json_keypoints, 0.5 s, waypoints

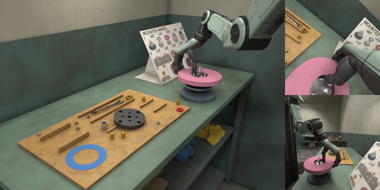R 703 -259 107, -13 -3 -99, 94 31 -13, 54, tips 20 19 149, 28 92 150, 5 91 150, -16 86 145. Base. Camera -116 556 493, 75 -52 -41, -57 -83 0
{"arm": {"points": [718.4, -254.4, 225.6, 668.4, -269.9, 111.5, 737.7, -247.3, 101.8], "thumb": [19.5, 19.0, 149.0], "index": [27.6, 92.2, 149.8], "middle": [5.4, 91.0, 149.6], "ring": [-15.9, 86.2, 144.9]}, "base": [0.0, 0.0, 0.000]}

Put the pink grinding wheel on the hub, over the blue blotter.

{"arm": {"points": [719.6, -253.1, 224.1, 674.3, -267.3, 110.0, 729.6, -249.3, 101.0], "thumb": [23.2, 75.6, 127.0], "index": [26.8, 57.2, 139.7], "middle": [5.8, 72.9, 144.4], "ring": [-15.2, 78.8, 143.4]}, "base": [-0.1, 0.0, 0.000]}
